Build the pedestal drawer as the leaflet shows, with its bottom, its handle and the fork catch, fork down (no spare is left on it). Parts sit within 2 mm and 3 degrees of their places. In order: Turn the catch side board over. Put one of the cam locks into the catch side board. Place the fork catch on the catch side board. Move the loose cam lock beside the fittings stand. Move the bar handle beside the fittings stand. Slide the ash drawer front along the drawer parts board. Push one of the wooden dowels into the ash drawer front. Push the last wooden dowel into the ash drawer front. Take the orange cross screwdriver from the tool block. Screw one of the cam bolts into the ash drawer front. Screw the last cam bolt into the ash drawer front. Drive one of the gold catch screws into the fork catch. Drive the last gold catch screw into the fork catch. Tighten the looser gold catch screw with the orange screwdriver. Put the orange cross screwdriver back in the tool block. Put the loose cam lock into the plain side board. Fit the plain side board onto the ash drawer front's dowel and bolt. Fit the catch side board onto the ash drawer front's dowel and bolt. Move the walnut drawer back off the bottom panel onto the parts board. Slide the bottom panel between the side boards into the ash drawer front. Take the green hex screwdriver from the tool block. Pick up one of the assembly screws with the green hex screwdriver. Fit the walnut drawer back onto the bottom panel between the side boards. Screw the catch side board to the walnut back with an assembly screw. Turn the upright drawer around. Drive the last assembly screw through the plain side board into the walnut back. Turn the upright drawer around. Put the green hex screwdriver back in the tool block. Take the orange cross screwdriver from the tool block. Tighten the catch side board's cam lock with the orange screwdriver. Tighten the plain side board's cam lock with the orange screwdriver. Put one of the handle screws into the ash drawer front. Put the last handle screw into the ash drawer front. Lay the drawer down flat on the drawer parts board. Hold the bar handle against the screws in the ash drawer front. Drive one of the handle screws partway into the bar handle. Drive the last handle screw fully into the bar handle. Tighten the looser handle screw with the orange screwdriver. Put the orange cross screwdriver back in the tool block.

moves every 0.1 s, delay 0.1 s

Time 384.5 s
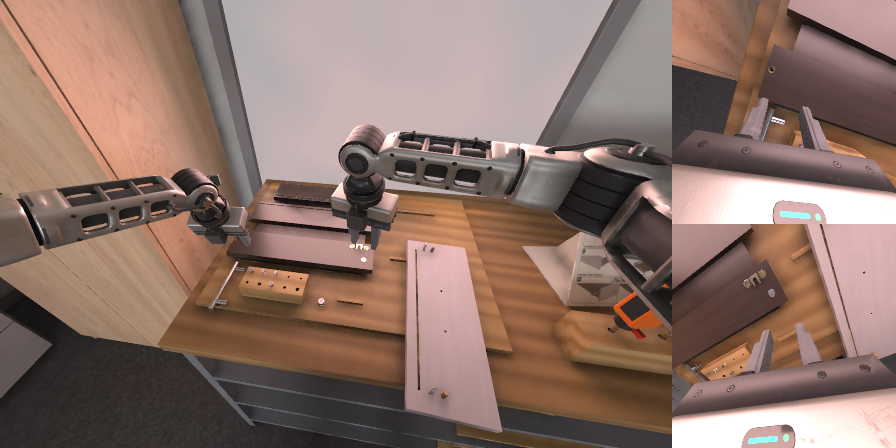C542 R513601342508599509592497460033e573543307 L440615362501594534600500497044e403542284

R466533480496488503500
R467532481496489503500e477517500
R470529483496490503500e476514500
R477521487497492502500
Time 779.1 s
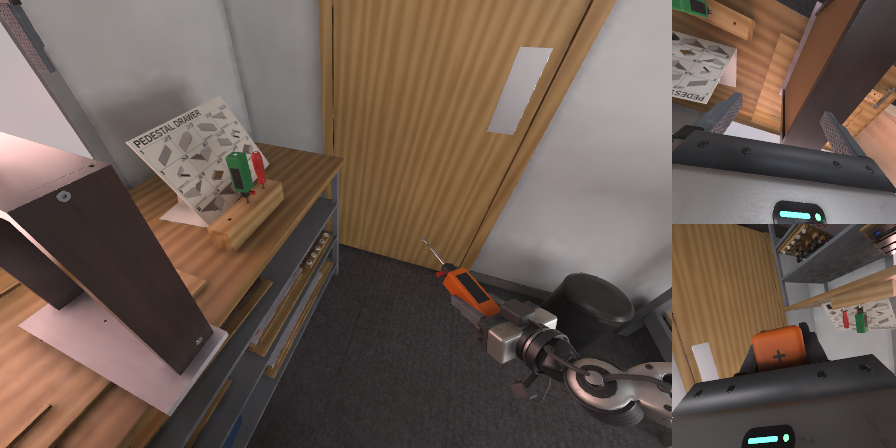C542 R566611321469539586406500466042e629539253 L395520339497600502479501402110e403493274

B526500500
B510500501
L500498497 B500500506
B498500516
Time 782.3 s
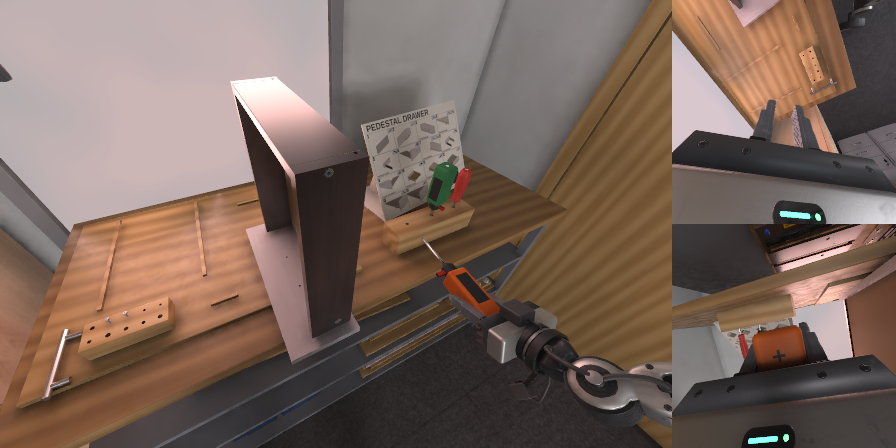C542 R565611321468539586406500466042e629539251 L395520335507599510471512405024e395494264

L498499484510510488500
L497499484510511487500
L497498485509510487500
L498499485509509488500
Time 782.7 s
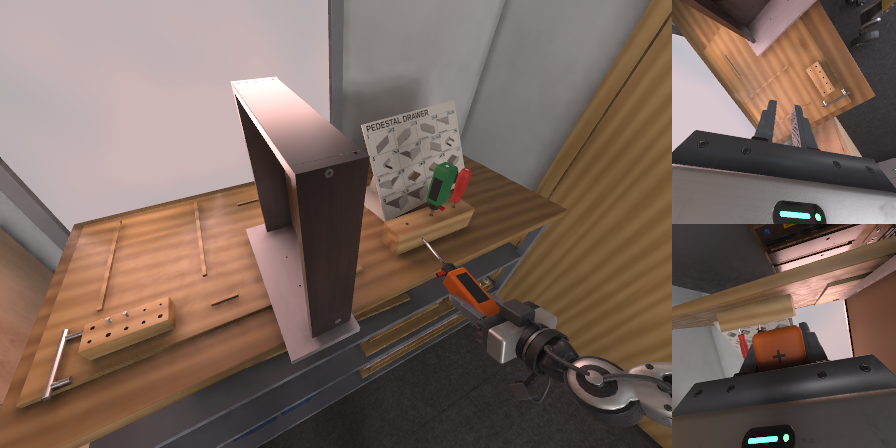C542 R565611321468539586406500466042e629539251 L394519329528593522460532414022e384501253

L499501486510507488500
L498504488511505488500
L499509491512503487500
L500513494512502486500
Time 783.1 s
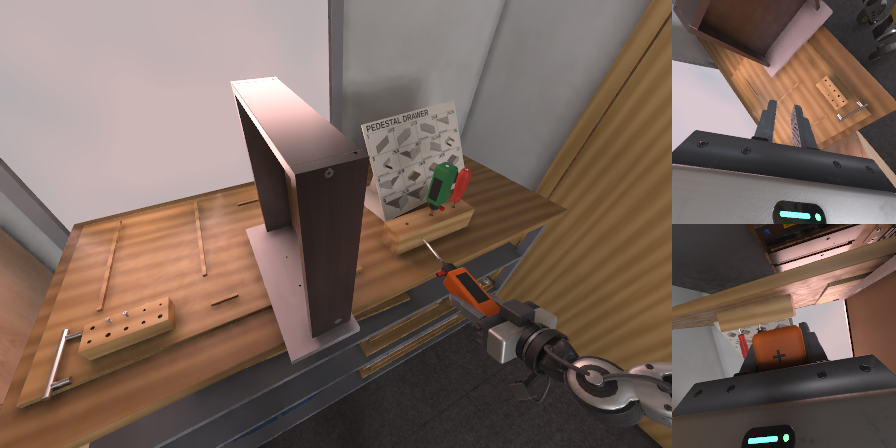C542 R565611321469539586406500466042e629539251 L393520323547582532459552425022e377510243

L500515495512501486500
L500516495512501487500
L499516495512500487500
L499516495512498487500
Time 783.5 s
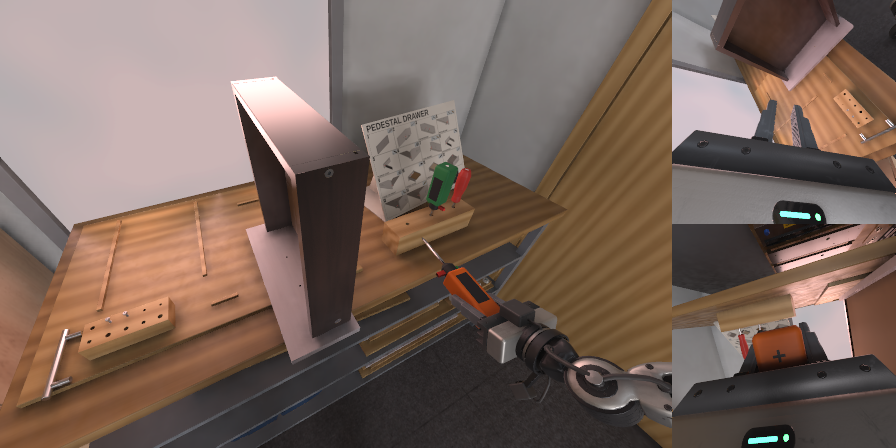C542 R565611321469539586406500466042e629539251 L393527320565561546472575440022e372524229

L499517495511496487500
L498517495511494487500
L497517495510493487500
L497518496510492487500
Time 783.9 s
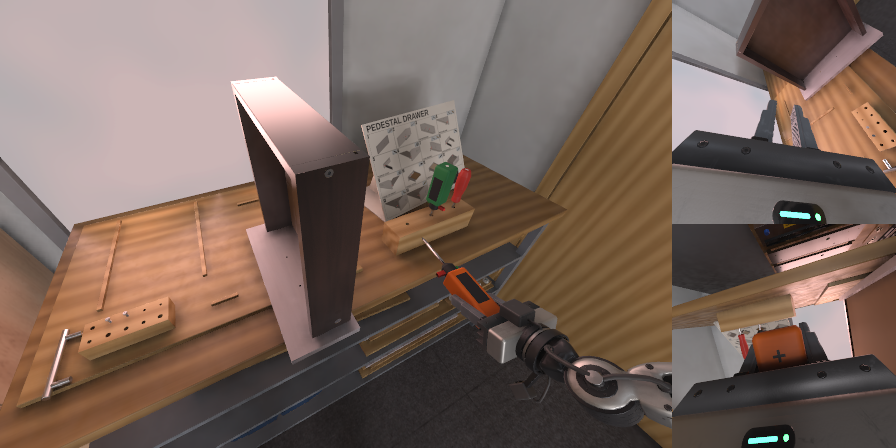C542 R565611321469539586406500466042e629539251 L393533318571541558490587451022e372531219

L498519498509490488500
L498520500507488489500e506518477
L498521501504487490500
L497522502503486491500
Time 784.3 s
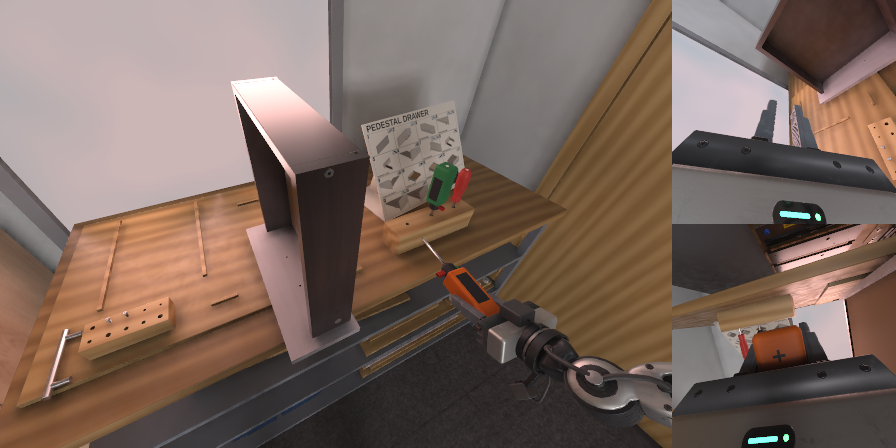C542 R565611321469539586406500466042e629539251 L392542317566520572513592463022e374539208

L497523502501484491500
L496523502501484491500
L496523502500484492500
L496523502498484492500
